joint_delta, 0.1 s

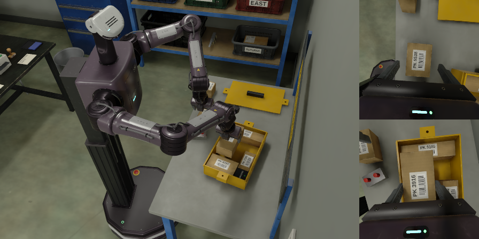R joints 90 21 -106 80 -54 6 -99, 562 -2 129, 12 32 -94, 94 -34 0, 79. L joints 101 26 -126 110 -76 -9 67, 420 204 97, 8 33 -94, 97 -25 0, 102. Torso joints 801. Base. Camera 540 -978 1305, -15 67 -73, 99 14 -7

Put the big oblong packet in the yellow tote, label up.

R475493489484522489488497 B500500500
